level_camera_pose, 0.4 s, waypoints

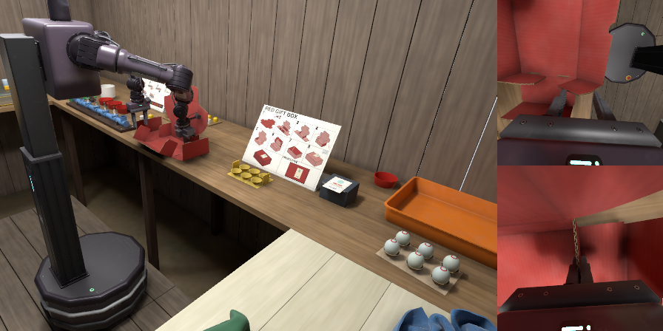R -273 668 1545, 12 99 12, 71 0 -70, 2. L -537 588 1637, 2 100 2, -69 3 -72, 51. Base. Camera 698, 3 44 90, 100 -6 0
R432667636512599512571500430002 L366647659502600502431503428051 B500500500

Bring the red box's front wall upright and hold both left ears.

R431669635510599510572500430000 L371648664502600502431503428051
